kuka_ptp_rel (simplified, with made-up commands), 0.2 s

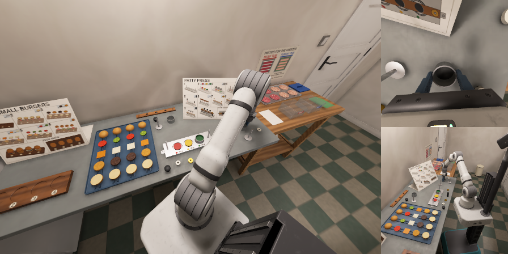R joints 78 48 84 0 48 -55, 184 -610 27, 0 0 -100, -40 -92 0, 57. Torso joints 540. Base. Head -43 47. Camera -19 95 690, 50 -47 -73, -68 -73 0

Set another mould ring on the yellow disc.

PTP_REL {A1 -0.01, A2 -0.93, A3 0.03, A4 0.00, A5 0.87, A6 0.00}
GRIP(48.0)
